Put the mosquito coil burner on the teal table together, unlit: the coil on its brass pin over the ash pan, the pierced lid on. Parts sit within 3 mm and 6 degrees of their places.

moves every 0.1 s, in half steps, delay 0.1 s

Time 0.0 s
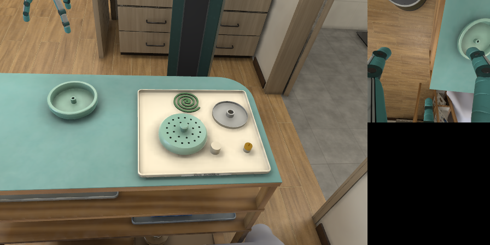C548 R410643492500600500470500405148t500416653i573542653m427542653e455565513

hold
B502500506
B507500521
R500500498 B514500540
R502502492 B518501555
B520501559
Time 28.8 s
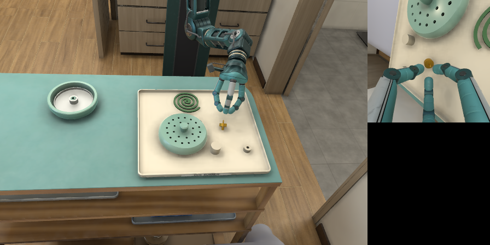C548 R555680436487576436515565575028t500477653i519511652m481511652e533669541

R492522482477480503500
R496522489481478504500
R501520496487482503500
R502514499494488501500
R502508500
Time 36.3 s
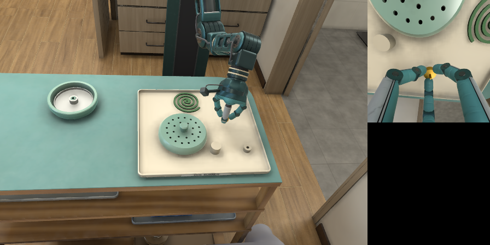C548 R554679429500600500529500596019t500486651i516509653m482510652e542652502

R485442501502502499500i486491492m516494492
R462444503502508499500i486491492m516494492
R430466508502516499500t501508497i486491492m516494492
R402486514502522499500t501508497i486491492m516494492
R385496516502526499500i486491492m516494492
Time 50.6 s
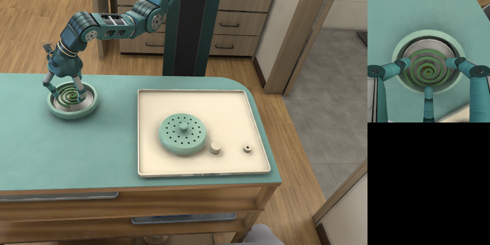C548 R428681446500600500595500531073t500454652i539522652m462522652e485640501

R500500500t500501499i496498499m504498499
Rt500495500i504502500m496502500
Rt500492500i509505500m491505500
Rt500492500i510506500m490506500
Rt500495500i507504500
R500496500m497502500
R500492500
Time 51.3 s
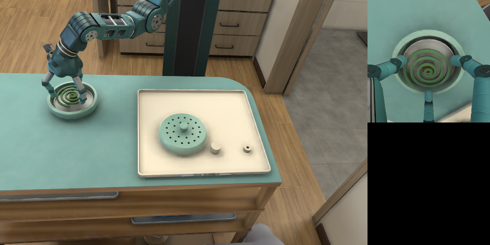C548 R428681446500600500595500531093t500445652i548528652m452528652e485640501

R502480499
R507470498
R527460492500494500500
R551460483502490500500
R582474474502482500500
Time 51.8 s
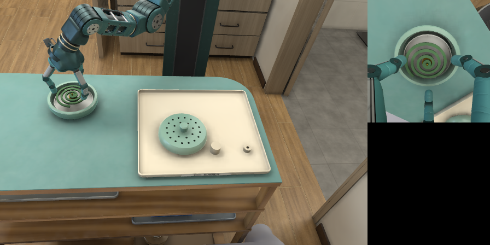C548 R432674445500600500594500533094t500445652i548528652m452528652e486639500

R602490469500478500500
R611500465500476498500
R614500463500476498500
R614500463500476500500
R611500465500476500500
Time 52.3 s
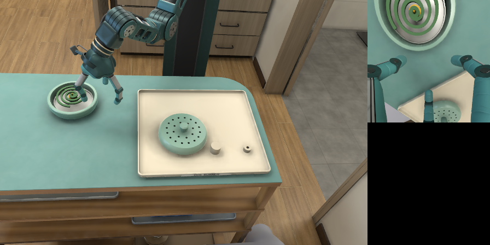C548 R461672435499600500585501553094t500445652i548528652m452528652e501646497

R613500465500476498500
R613500465500474498500
R614502463500474498500
R612502463500476500500
R612500463500476500500
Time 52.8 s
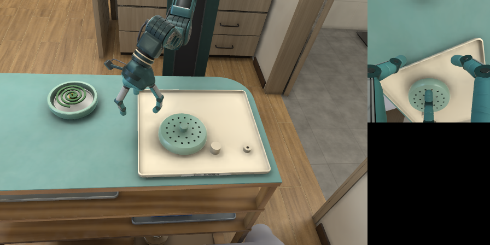C548 R487672427499600500573500569094t500445652i548528652m452528652e512647495

R611500465500476498500
R611500465500476498500
R604502467500478500500
R585506473498482500500
R558510483499486498500
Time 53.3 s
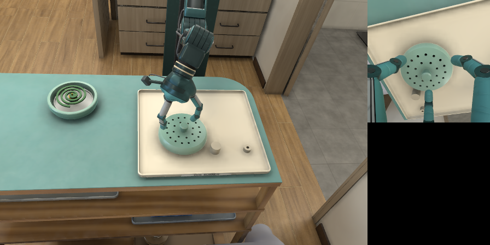C548 R517672418499600500556500583094t500445652i548528652m452528652e527645491

R529510491
R509506496
R500504500500500500500
hold
hold
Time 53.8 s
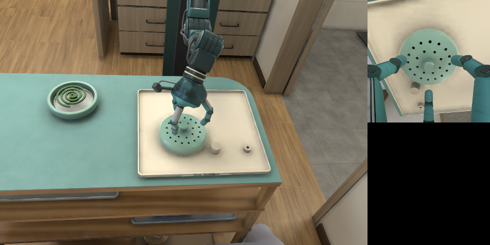C548 R521674417500600500553500585094t500445652i548528652m452528652e528645491

hold
R500506500t500506500i495497500m505497500
R498514501t500512500i490494500m510494500
R498526501t500512500i489494500m510494500
R500534502t500512500i490494500m510494500
R500532502t500512500i490494500m510494500
